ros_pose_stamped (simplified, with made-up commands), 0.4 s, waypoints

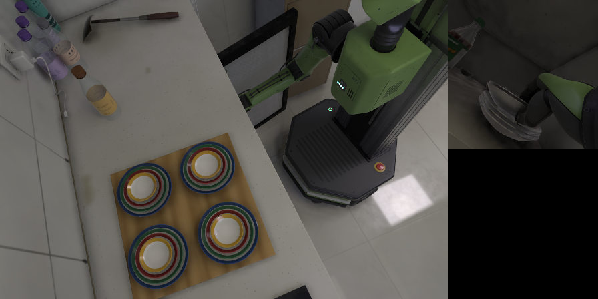R 569 -281 72, 78 2 -63, 63 1 78, 18, tips 15 28 124, 24 61 125, 6 61 125, -10 40 66. Base. Camera 664 371 1254, -11 -41 -90, -87 48 -11
pose: {position: {x: 0.5691, y: -0.2809, z: 0.0720}, orientation: {x: 0.632, y: 0.645, z: 0.308, w: 0.301}}
gripper: {position: 0.0180}
thumb: {thumb_x: 0.0152, thumb_y: 0.0281, thumb_z: 0.1245}
index: {index_x: 0.0239, index_y: 0.0611, index_z: 0.1249}
middle: {middle_x: 0.0062, middle_y: 0.0611, middle_z: 0.1255}
ring: {ring_x: -0.0100, ring_y: 0.0403, ring_z: 0.0662}
base: {forward: 0.0000, left: 0.0000, turn_left: 0.000}

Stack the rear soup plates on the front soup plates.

pose: {position: {x: 0.5532, y: -0.2828, z: 0.0823}, orientation: {x: 0.623, y: 0.653, z: 0.312, w: 0.296}}
gripper: {position: 0.0319}
thumb: {thumb_x: 0.0130, thumb_y: 0.0186, thumb_z: 0.1244}
index: {index_x: 0.0239, index_y: 0.0660, index_z: 0.1259}
middle: {middle_x: 0.0062, middle_y: 0.0661, middle_z: 0.1255}
ring: {ring_x: -0.0100, ring_y: 0.0403, ring_z: 0.0660}
